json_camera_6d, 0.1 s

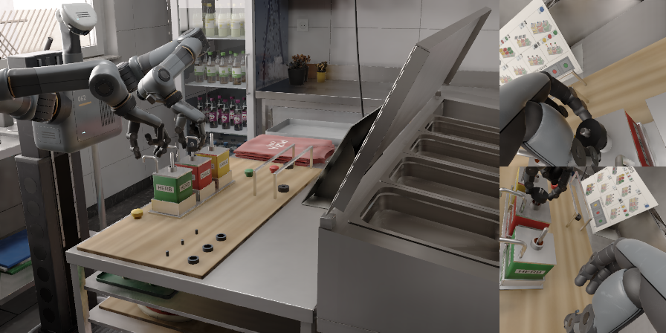R -270 -38 1487, -1 95 30, 88 -14 46, 36, tips 17 21 124, 26 73 125, 6 73 125, -13 40 66. L -175 -69 1732, 1 95 30, -99 -4 15, 19, tips 17 -21 123, 26 -69 125, 6 -45 63, -14 -43 56. Base. Camera 649, -2 -95 -31
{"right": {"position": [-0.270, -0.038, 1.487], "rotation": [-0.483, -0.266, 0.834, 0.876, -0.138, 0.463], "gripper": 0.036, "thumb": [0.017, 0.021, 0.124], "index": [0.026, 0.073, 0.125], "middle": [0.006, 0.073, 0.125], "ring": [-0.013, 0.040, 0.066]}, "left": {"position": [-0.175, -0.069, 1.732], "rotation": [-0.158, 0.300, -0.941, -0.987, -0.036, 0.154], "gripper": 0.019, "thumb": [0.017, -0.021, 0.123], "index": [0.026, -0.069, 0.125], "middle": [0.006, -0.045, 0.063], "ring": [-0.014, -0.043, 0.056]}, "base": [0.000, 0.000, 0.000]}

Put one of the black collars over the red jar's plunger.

{"right": {"position": [-0.270, -0.038, 1.487], "rotation": [-0.483, -0.266, 0.834, 0.876, -0.138, 0.463], "gripper": 0.036, "thumb": [0.017, 0.021, 0.124], "index": [0.026, 0.073, 0.125], "middle": [0.006, 0.073, 0.124], "ring": [-0.013, 0.040, 0.066]}, "left": {"position": [-0.175, -0.064, 1.733], "rotation": [-0.157, 0.299, -0.941, -0.987, -0.036, 0.154], "gripper": 0.004, "thumb": [0.018, -0.032, 0.121], "index": [0.025, -0.059, 0.122], "middle": [0.006, -0.045, 0.063], "ring": [-0.013, -0.043, 0.057]}, "base": [0.000, 0.000, 0.000]}
